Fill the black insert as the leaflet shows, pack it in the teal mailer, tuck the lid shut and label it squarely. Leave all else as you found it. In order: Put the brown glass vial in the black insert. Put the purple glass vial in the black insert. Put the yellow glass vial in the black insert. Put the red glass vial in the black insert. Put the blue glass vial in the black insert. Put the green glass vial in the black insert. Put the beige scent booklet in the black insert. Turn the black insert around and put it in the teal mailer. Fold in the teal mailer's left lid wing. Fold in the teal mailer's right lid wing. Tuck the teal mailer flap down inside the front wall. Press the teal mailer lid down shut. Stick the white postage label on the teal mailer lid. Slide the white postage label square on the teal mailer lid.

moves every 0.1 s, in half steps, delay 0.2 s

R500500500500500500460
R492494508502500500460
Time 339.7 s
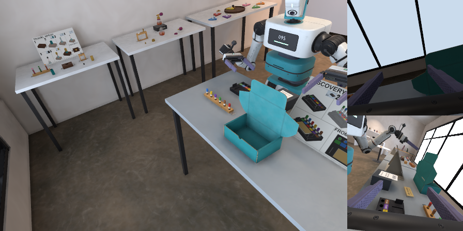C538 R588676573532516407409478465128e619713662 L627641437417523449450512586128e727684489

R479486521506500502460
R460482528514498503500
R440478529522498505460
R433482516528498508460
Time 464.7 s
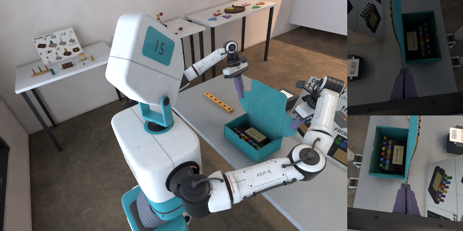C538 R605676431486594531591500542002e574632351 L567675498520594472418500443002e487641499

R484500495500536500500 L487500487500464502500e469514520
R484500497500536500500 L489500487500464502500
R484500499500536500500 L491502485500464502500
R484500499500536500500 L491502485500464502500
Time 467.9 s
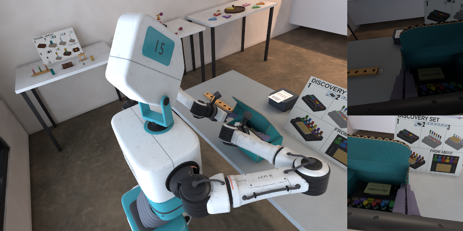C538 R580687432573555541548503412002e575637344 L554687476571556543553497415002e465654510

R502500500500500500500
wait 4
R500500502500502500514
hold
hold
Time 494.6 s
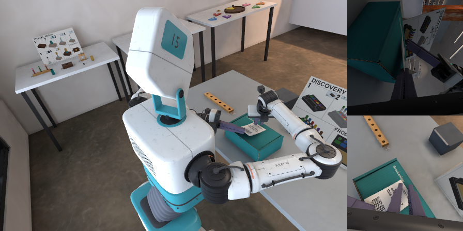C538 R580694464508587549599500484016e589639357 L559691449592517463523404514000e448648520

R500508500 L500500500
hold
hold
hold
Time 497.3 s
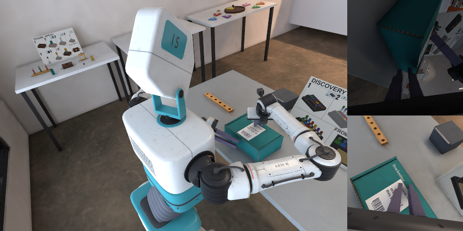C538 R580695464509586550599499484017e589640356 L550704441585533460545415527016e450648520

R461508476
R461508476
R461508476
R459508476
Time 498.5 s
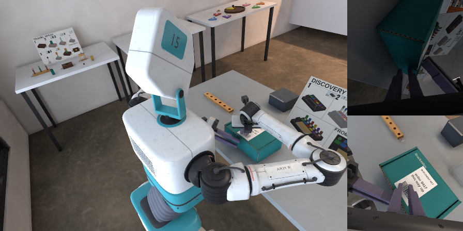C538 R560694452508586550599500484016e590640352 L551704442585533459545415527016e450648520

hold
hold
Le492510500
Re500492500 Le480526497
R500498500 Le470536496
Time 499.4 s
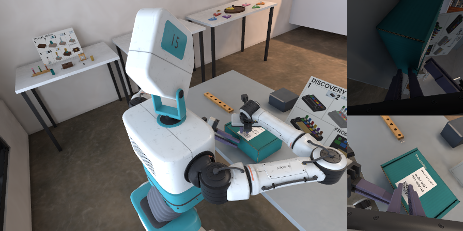C538 R560693451508587549599500484016e590638352 L551705442585533459546415527016e445655519

Le479532489
R502496498500502500540 L496500502500500500540e477526491
R508478492500506500540 L488496507500500500540e472510494
R515454487500512500540 L475492515500500500540e462492498
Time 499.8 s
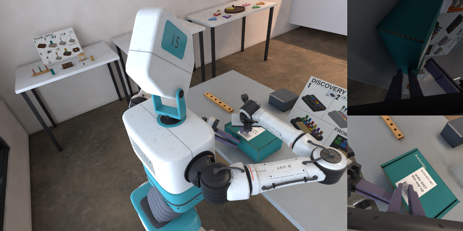C538 R560692451508587549599500484016e590637352 L551705442585533459546415527016e438663517

R521432479500520500530 L460490526500500500540e444478499
R526416473500526500500 L450484535498500500538e428464498
R528410470498528500500 L445476549e416450493
R528416472498526500500 L445470559e411442485
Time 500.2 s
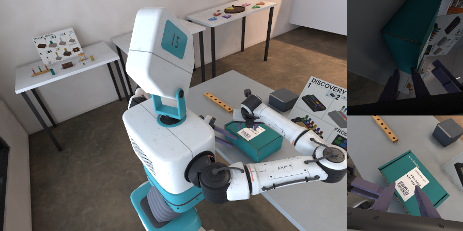C538 R563683448513586549597500475056e590632350 L546703445585533459546415527043e431661517

R523434479500520500500 L446468565
R515456485500514500500 L446468567
R506480492 L446468567
R502494498e498496502 L450470563e440436464
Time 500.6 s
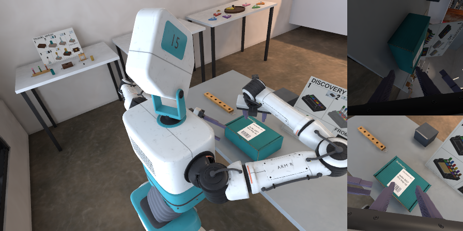C538 R569665443521586545590500457060e588623347 L533697458585533459546416528060e411648514

Re500496502 L461474550e462442472
L472482534e475460481
L489490517500500498500
L498498506
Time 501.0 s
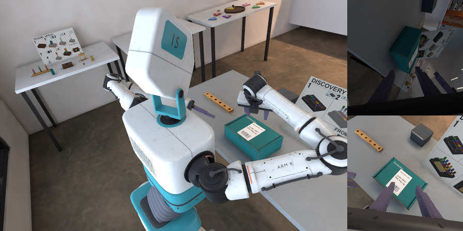C538 R570662442523587545589500455060e588621347 L522690472585533459546416528060e397633505

hold
hold
hold
hold
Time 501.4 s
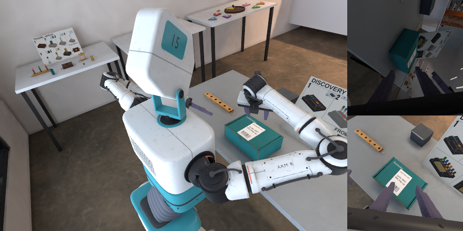C538 R570662442523587545589500455060e588621346 L521689473585533459545415528060e396633505

hold
hold
hold
hold
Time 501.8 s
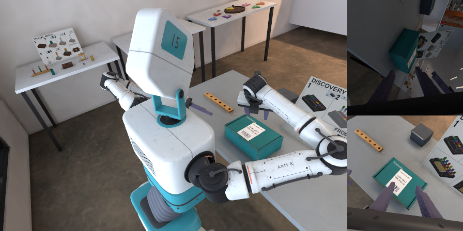C538 R570662442523587545589500455060e588621347 L521689473585533459545415528060e396633505

hold
hold
hold
hold
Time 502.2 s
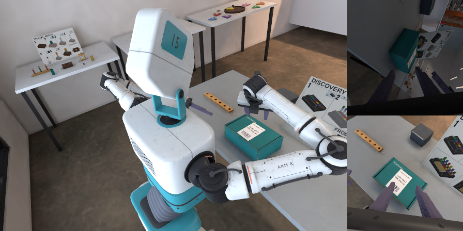C538 R570663442523587545589500455060e588621347 L521689473585533459545415528060e396633505

done
